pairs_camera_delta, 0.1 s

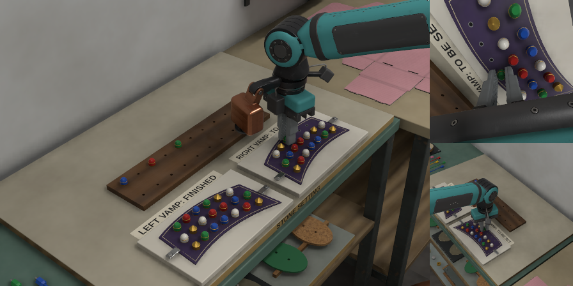R 154 -15 1375, 3 81 59, 57 47 -67, 13. Camera 1648, -3 -81 -59

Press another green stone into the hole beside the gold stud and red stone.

position x=+1 y=+2 z=+1 rotation rx=+0.0 ry=-0.1 rz=+0.1 grip=-13
